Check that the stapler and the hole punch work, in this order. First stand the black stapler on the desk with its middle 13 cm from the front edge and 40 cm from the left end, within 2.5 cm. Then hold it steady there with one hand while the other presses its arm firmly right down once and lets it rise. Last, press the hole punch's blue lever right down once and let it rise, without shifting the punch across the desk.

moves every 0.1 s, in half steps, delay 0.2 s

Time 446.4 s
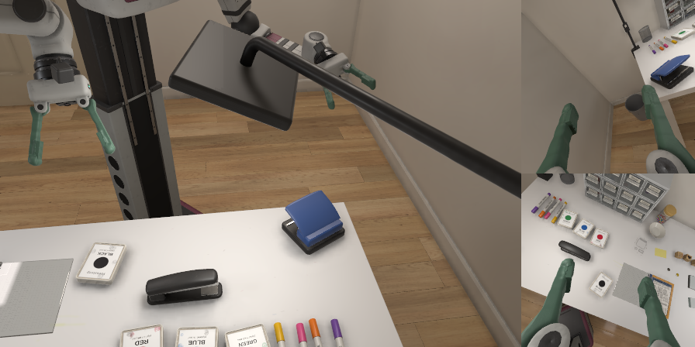C540 R425605382517580443405498469100e359544400 L560626476538522410411534471100e489612558

hold
R500502500 L500502500
R500510500e500510500 L500510500e500510500
R500520500e500518500 L500520500e500520500
R500528500e502526499 L500528500e501530502
R500534500e502534499 L500536500e501536502
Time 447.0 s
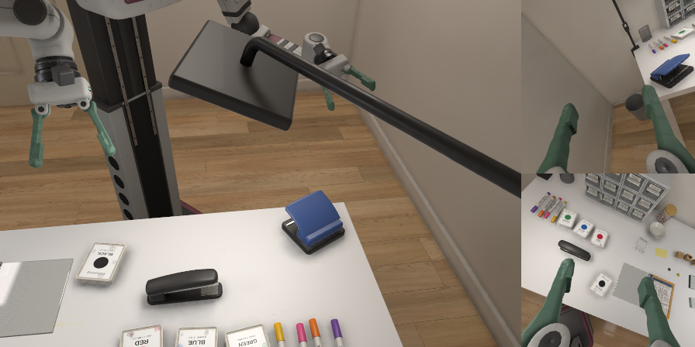C540 R424607382517580443405499469100e359545400 L560628476538522410411534471100e489613558

R500542500e500546500 L500544500e499540498
R501550502e496562502 L500550500e497542495
R500550500e496558502 L500548500e498542496
R500542500e500544500 L500542500e500540500
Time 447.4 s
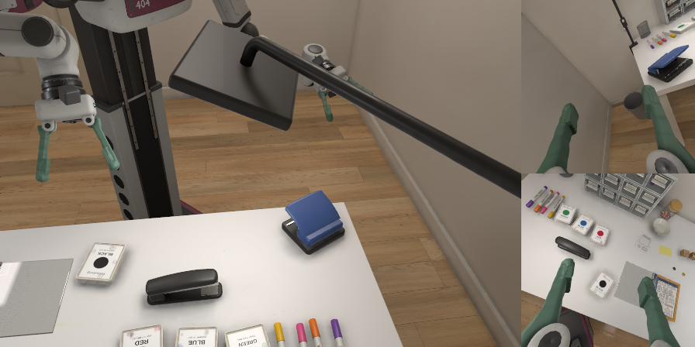C540 R425616382517580443405498469100e359553400 L560636476538522410411534471100e489620558

R500538500e500538500 L500538500e501540502
R500540500e500540500 L501540502e500540500
R500542500e500542500 L501542502e500540500
R500538500e500538500 L500538500e500540500
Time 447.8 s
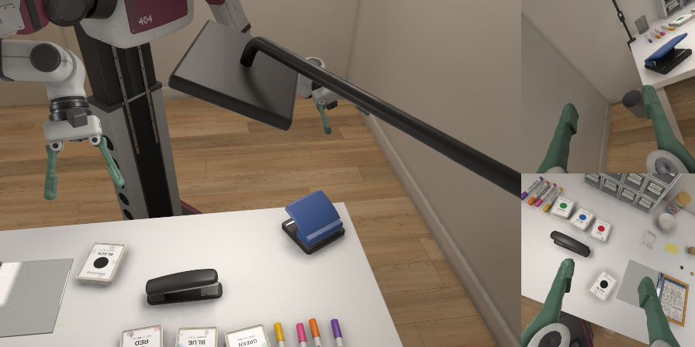C540 R425627382517580443405498469100e359567400 L560647476538521410411534471100e489632557

R500536500e502534499 L499536498e501538502
R500538500e500538500 L500540500e500540500
R501540502e500540500 L501540502e500540500
R501540502e500542500 L500540500e500540500
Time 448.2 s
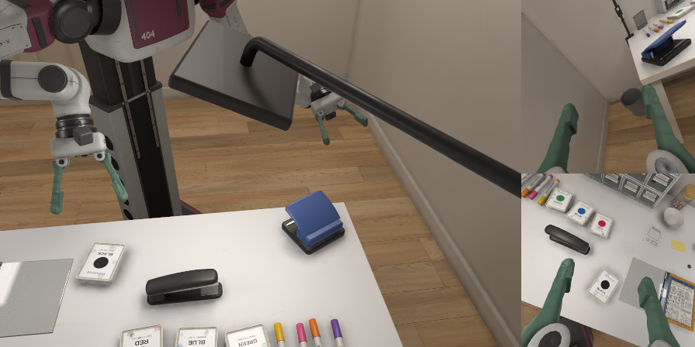C540 R425634382517580443405498469100e359573400 L560655476538522410411534471100e489638557

R500538500e500538500 L500538500e500540500
R500540500e500540500 L500540500e500540500
R500542500e500542500 L500542500e500540500
R498542501e500542500 L500542500e500542500
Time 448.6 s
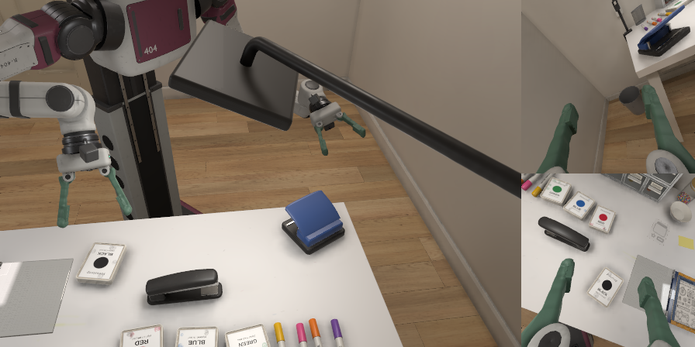C540 R425643382517580443405498469100e359582400 L560664476538521410411534471100e489647557

R500540500e500538500 L500540500e500540500
R500538500e500536500 L500538500e501540502
R500538500e500538500 L500538500e501540502
R500538500e500538500 L500538500e501540502
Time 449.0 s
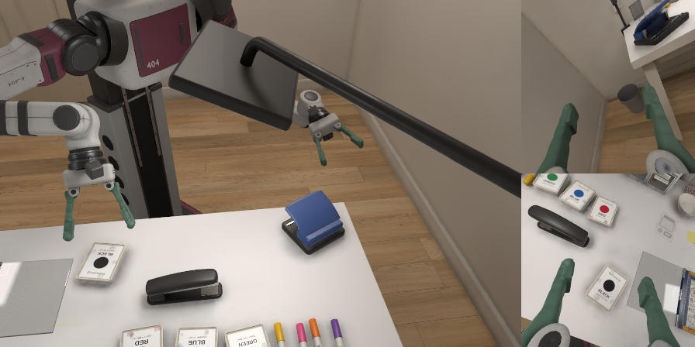C540 R425652382517580443405499469100e359592400 L560673476538521410411534471100e489656557

R500540500e500538500 L500540500e500540500
R500540500e500542500 L500542500e500540500
R500538500e500538500 L500538500e501540502
R500532500e504524498 L500530500e503538505
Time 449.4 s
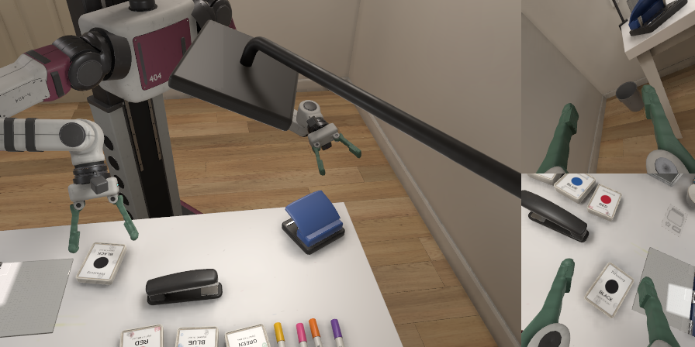C540 R425662382517580443405498469100e359603400 L560683476538522410411534471100e489667557

R500522500e504512498 L501522502e503532505
R501512502e502506499 L499514503e500518504
hold
hold
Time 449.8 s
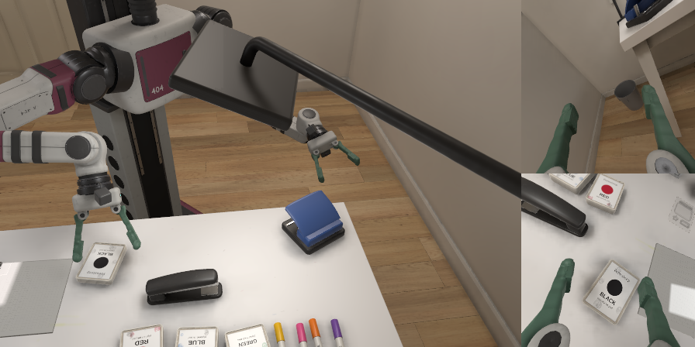C540 R425667382517580443405498469100e359606400 L560688476538522410411534471100e489674558

hold
hold
R517496493501486502460 L481490481500510500460
R535488488501472506500 L460478463501522502460
R547484482499464507500 L445468448504532503460
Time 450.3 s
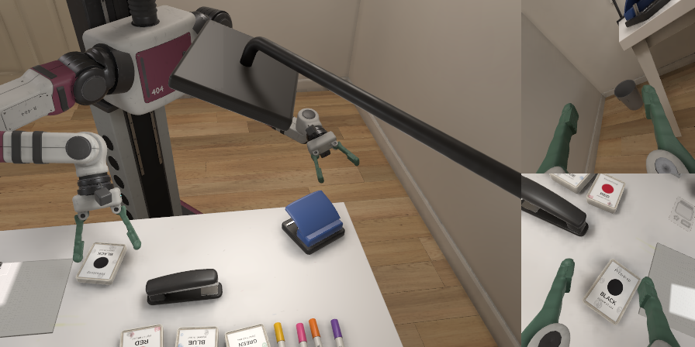C540 R425667382517580443405499469100e359606400 L560688476538522410411534471100e489674558

R553484481501458506500 L435464442504536503500
R553482481500454504500 L426462438504540503460
R553480481499452503500 L422460435506542503460
R551480482499454503500 L421458433508542502460
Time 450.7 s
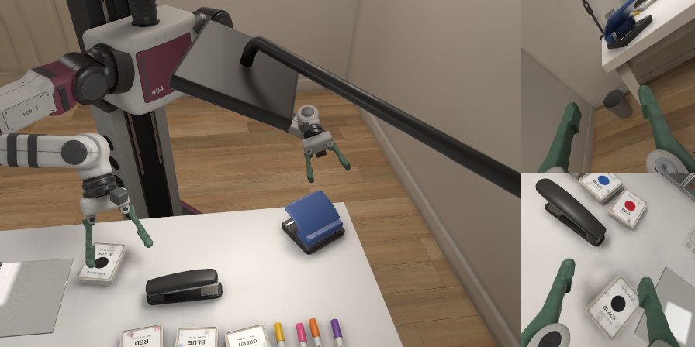C540 R435664378529582451419494442092e361607399 L546681464515524404406533494083e492674553

R548482484500456500500 L420458434509540504460
R543484484498456496500 L420458436509538504460
R540486486497456495500 L421456438511538503460
R538490486499458494500 L421456438511538503460
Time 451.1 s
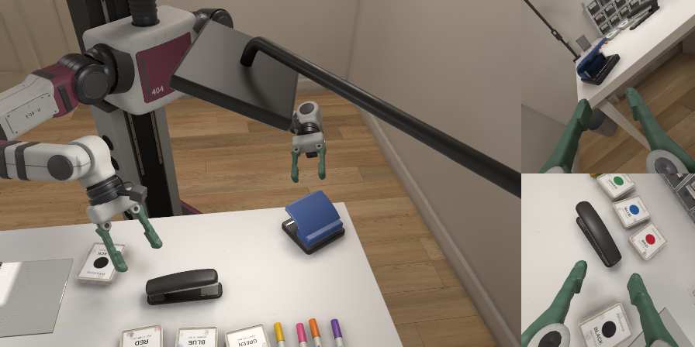C540 R446659374543583463443493418060e363611397 L529672450486530406408530523047e497673541

R536494487498460492500 L422458435512538505466
R535498488497460490500 L423462432514536504500
R534502491499462489500 L425464431515534503500
R529504491499464489500 L432470432515532503500
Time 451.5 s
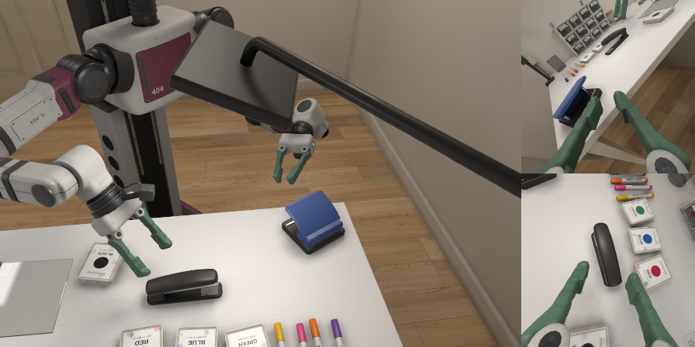C540 R453657372555580476467494406060e365618397 L514664438463535414415526547016e500670527

R526504493498466488500 L439478433517528502500
R522504495499470489500 L449484439517522502500
R520502496499474489500 L457488446514518501500
R516502496499478489500 L465492455512514501500
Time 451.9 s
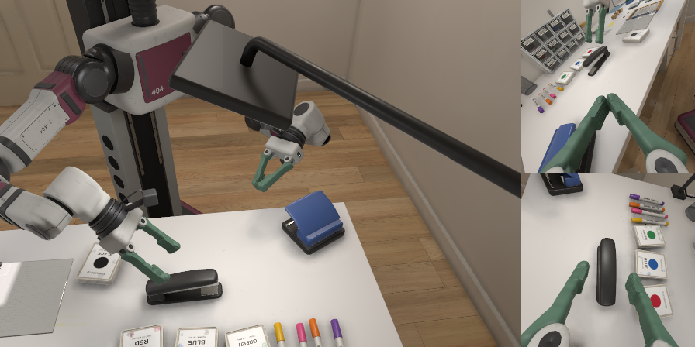C540 R460658370566575493494495400060e370628397 L499658423444544430428517568000e501660506

R514502497500482491500 L472496465510510502500
R506502499500490496500 L485498481
R503500501 L496498493
L500498500500500500500
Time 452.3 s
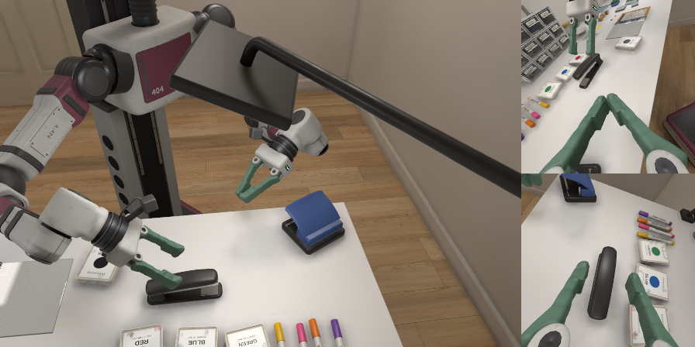C540 R464659368571570505511495401060e376634397 L490656413436550441437509577000e501650494

hold
hold
R503516501
R507530501502500499500
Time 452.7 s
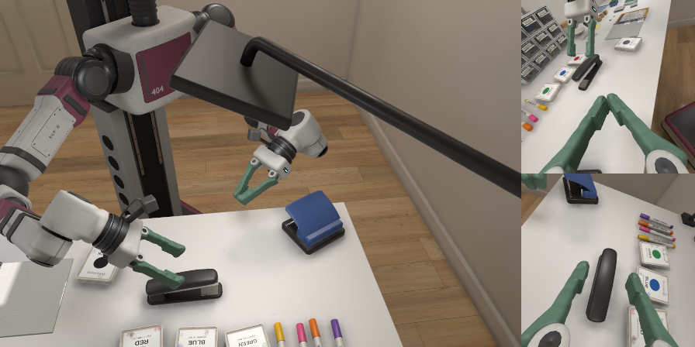C540 R464658369572569505513495401060e376635397 L490656412436550442437508577000e501649493

R510536502501500497500
R509536500501500497500
R507534501
R506530499
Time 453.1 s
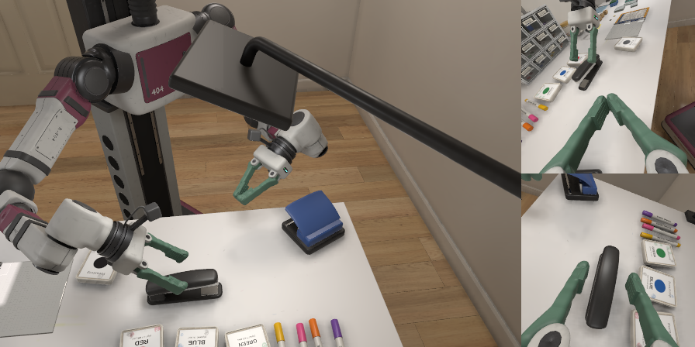C540 R466664369572569506513495401060e378639398 L490656412436550442437508577000e501650494

R504524500
R503518501
hold
R500502500
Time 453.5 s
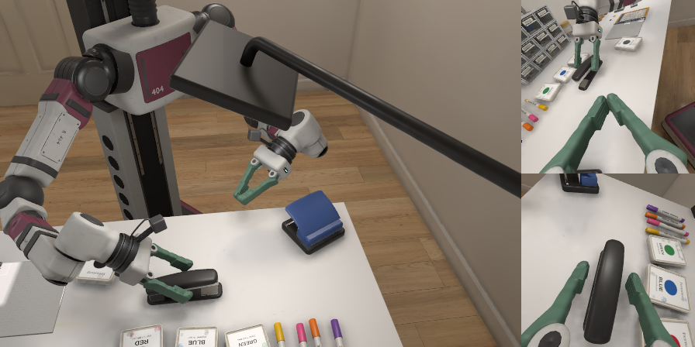C540 R467671369573568506513496401060e380644400 L490656412436550442437508577000e501650494

R500500500500500500460
R500500500500500500460
R500500500500500500460
hold
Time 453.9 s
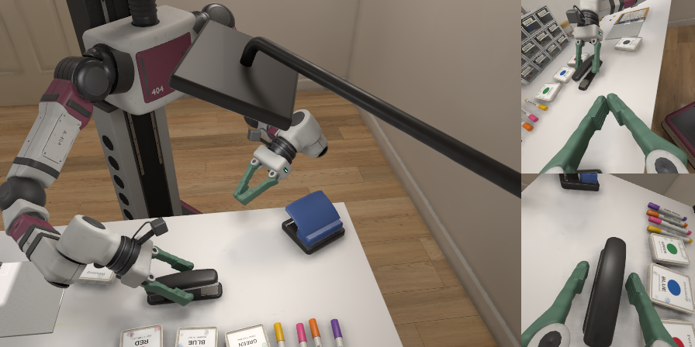C540 R467672369573568506512496401060e380644400 L490656412436550442437508577000e501650494

R500498500500500500462
hold
hold
hold
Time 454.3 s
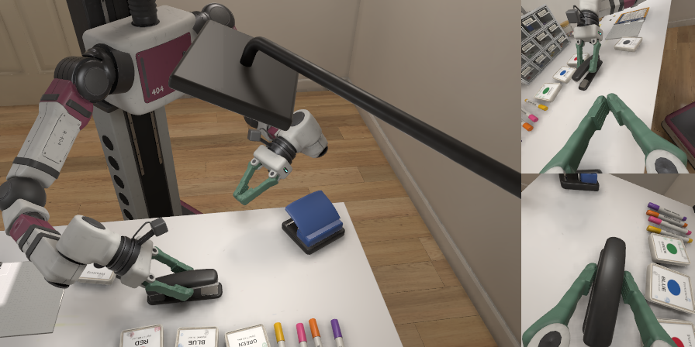C540 R467672368573568506512496401034e380644400 L490656412436550442437508577000e501650494

hold
hold
R498482505 L488496482504504500500
R495466512500498500500 L473494462511508499500
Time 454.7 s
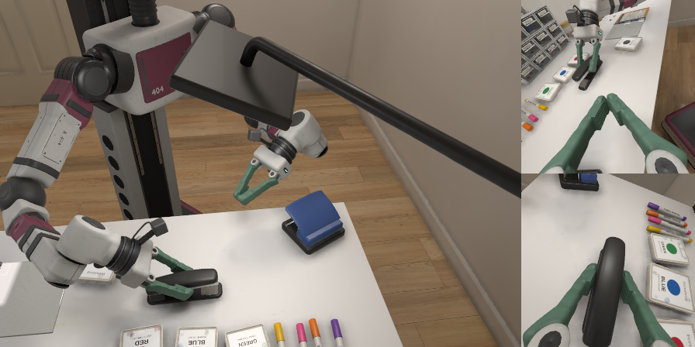C540 R467672368573568506512496401033e380644400 L490656412436550442437508577000e501650494

R493462529500496500500 L468492456512510498500
R491464550500494500500 L468492461512508498500
R492476566500494500500 L472494469510506497500
R493490572500492500500 L477494478508504498500
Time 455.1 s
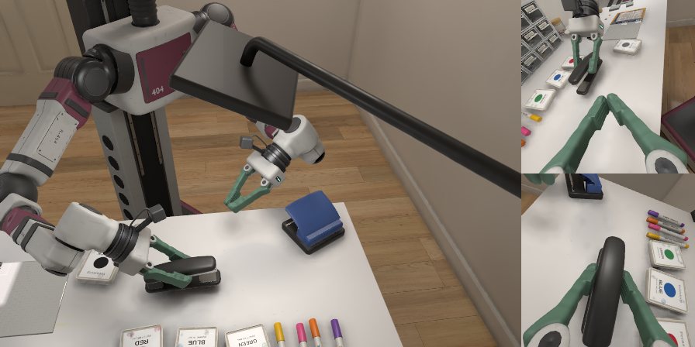C540 R466666373573568507514495401032e378641399 L484655404433554450442503581000e501641487

R493502567500492500500 L489496488
R493512558502494499500
R493518547502496499500
R496518534
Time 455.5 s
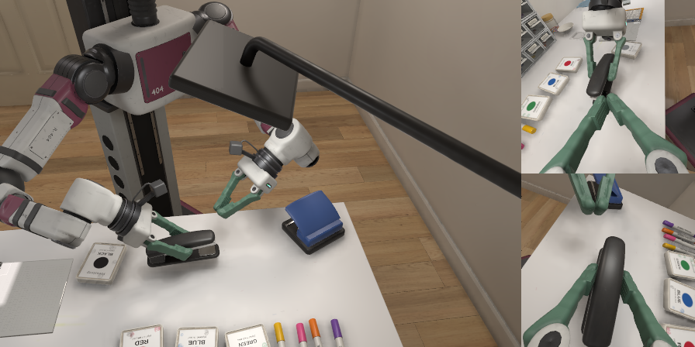C540 R464665389572568511519495402032e370639402 L480654400432558455444499583000e500631481

R496512518500498500500
hold
hold
R500498500
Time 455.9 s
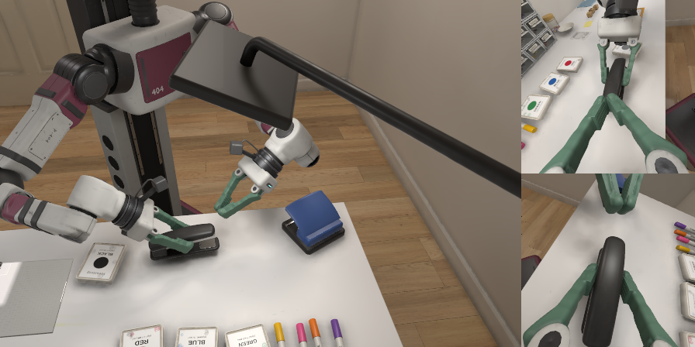C540 R464668394572568512520495402032e368641404 L481654400432557454444499583000e500631481

R500500500
R501508502
R503516501
R503518501
R503516501500500500522
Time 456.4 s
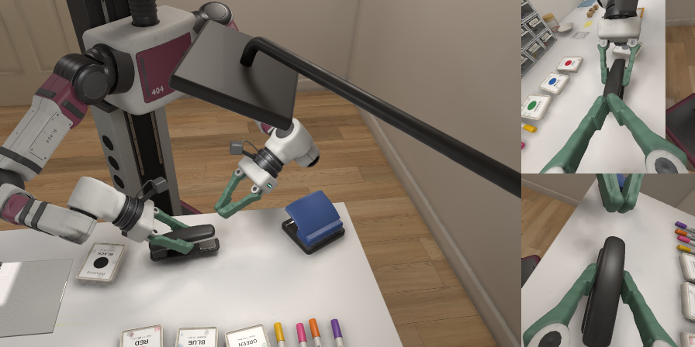C540 R464669393572568512520495402032e368642405 L481654400432557454444499583000e500632481

hold
hold
R498500501
hold
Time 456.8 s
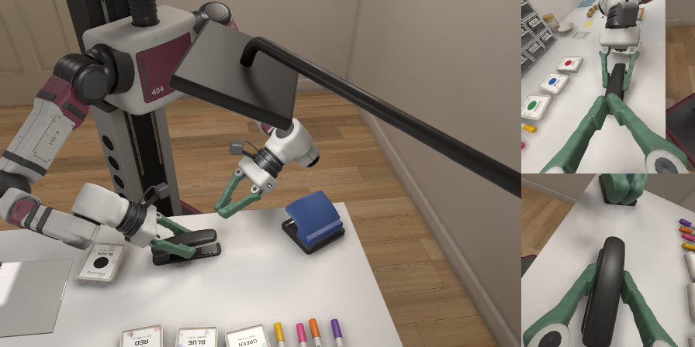C540 R465672394572568512520495402034e369645406 L481654400432557454444499583000e500632481

hold
R497498499501500502506 L500500500
R486492499 L496504497
R470488495502498504500 L494508492501500502500
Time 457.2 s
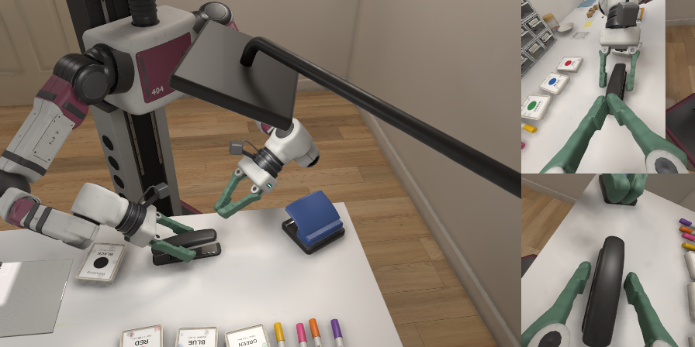C540 R464672394572568512520495402054e369645406 L481654400432557454444499583000e500632481

R458490493503498505500 L490510490
R451494490503500505500 L488510490500502500500
R453502489501500506500 L486510491
R459510490 L484510491
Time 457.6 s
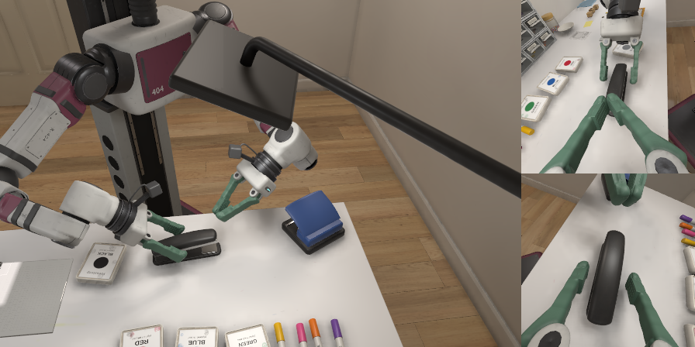C540 R458670393570570513521497402060e364638405 L479656398431557455444498583000e499630480

R469516494501500502500 L485508492
R479522495 L485506492
R492524498502502499500 L486506494499498498500
R500522500 L488504495
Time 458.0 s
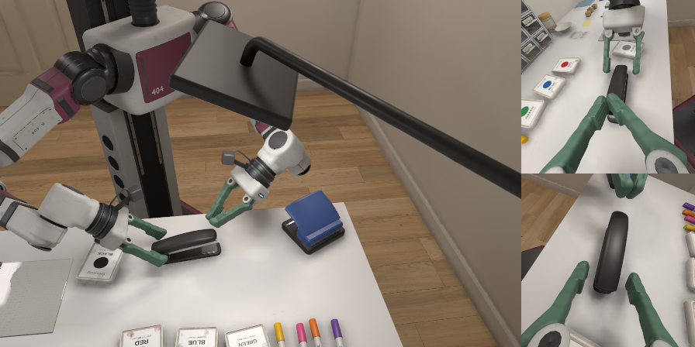C540 R449673390568572514521499402060e357631407 L475658396431557455445499583000e497628478

R501512502 L494502497
hold
hold
R500500500500500500460
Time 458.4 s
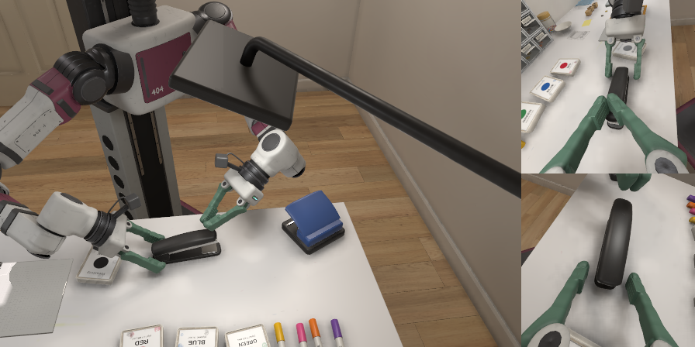C540 R448676390569571514520500402060e357634408 L473659395432558455444499583000e496629478

R500500500500500500460
R500498500500500500460
hold
R500500500500500500460
R500500500500500500466
hold
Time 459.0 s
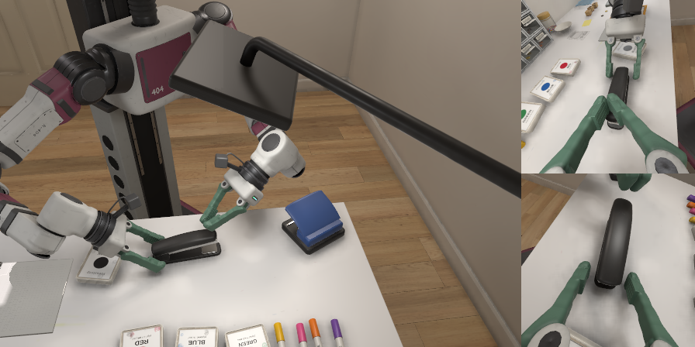C540 R448676390569571514520499402052e357634408 L473659395432558455444499583000e496629478

hold
hold
hold
hold
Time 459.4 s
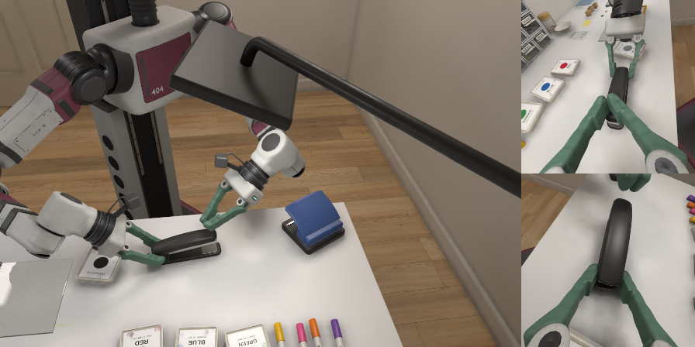C540 R448676390569571514520500402029e357634408 L473659395432558455444499583000e496629478

hold
L498510501
L498522501
L498528501
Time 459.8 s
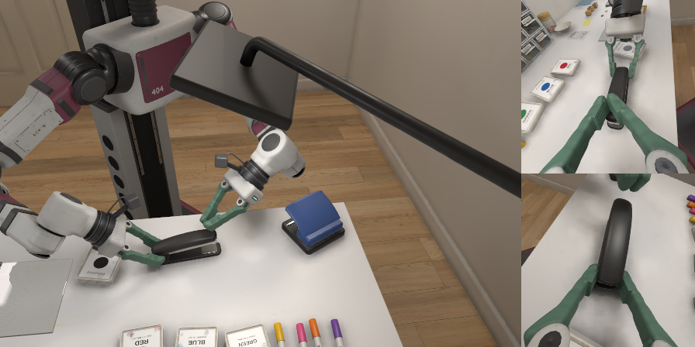C540 R448676390569571514520500402028e357634408 L473659395432558454444499583000e496629478

L500526500
L500526500
L501528502
L501530502
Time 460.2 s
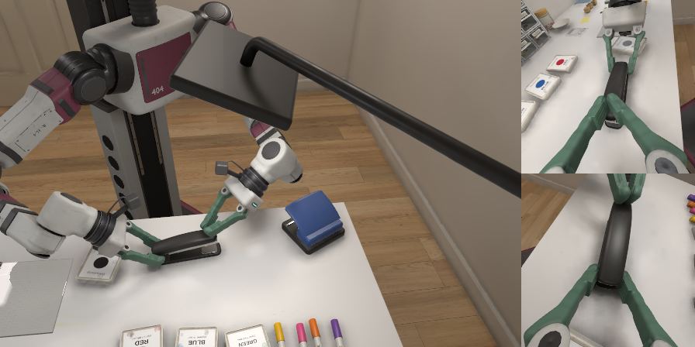C540 R448676390568572514520500402028e357634408 L473664395432557454444500583000e495630478

L500530500
L500528500
L500526500501498497500
L500524500
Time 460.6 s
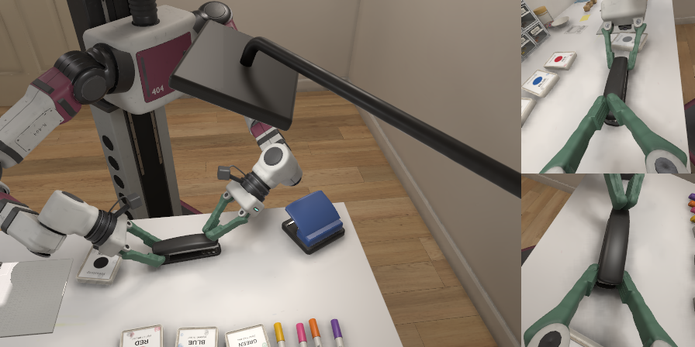C540 R448676390567573514521499402028e358634408 L474667396431556454444500583000e495628477

L500524500
R502502499 L500524500504500498500
hold
hold
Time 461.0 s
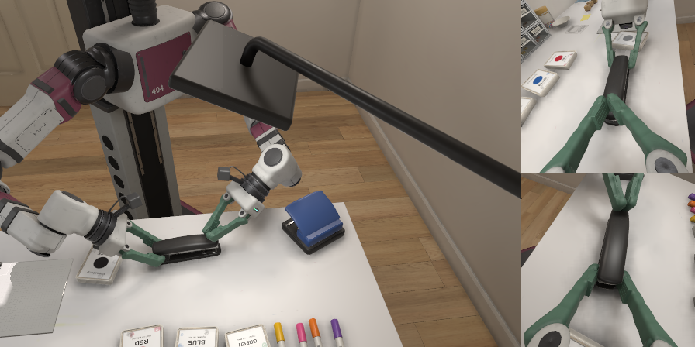C540 R448676390568572514520499402028e357634408 L474668396432556453444501583000e495629478

L496502500
L495480503
L508462507502498499500
R500502500 L528454514504496500500
